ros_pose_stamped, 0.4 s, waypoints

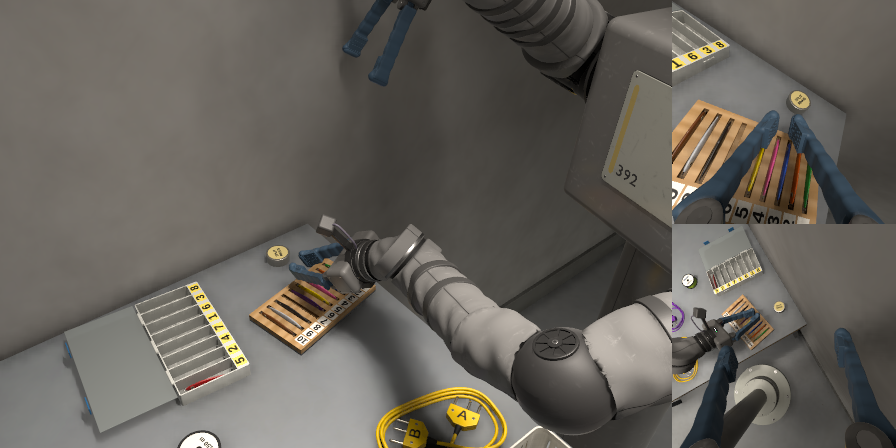R 291 -455 358, 50 -2 -87, -13 -99 -5, 124. L 455 -345 56, 37 -76 -53, -81 -54 21, 14. Camera 728 414 766, -32 -73 -61, -91 40 0
right_pose: {position: {x: 0.2908, y: -0.4549, z: 0.3579}, orientation: {x: -0.963, y: 0.069, z: -0.259, w: 0.008}}
right_gripper: {position: 0.1240}
left_pose: {position: {x: 0.4549, y: -0.3453, z: 0.0563}, orientation: {x: 0.795, y: -0.367, z: 0.373, w: 0.307}}
left_gripper: {position: 0.0140}

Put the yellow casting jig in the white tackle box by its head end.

left_pose: {position: {x: 0.4539, y: -0.3408, z: 0.0334}, orientation: {x: 0.794, y: -0.367, z: 0.374, w: 0.308}}
